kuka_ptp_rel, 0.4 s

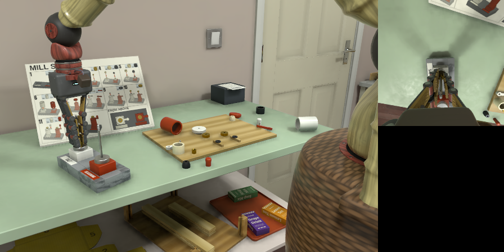R joints -32 42 19 66 0 53 23, 645 388 944, -1 0 -100, 16 -99 0, 12. Torso joints 267. Camera -176 615 1253, 77 -55 -33, -59 -81 -2

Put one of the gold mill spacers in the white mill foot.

GRIP(24.7)
